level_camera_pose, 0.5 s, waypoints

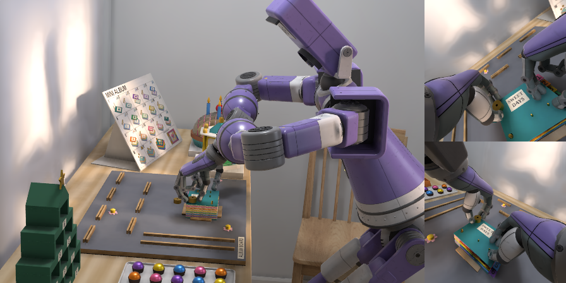R 30 686 1836, 8 94 -33, -97 -1 -26, 14, tips 15 33 124, 23 61 125, 6 62 125, -10 41 66. L -17 686 1745, 0 100 0, 100 0 -9, 23, tips 15 -28 124, 23 -66 125, 6 -66 125, -10 -40 66. Base. Camera 763, 2 28 96, 100 -6 0
R507672709508594467403499474014t500500500i500500500m500500500r500500500 L496671686500600500600500491023t500500500i500500500m500500500r500500500 B500500500

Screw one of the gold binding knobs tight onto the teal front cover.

R508672709508594468403500474015m501502501 L496671687500600500600500491016t500497500i500503500m500505500
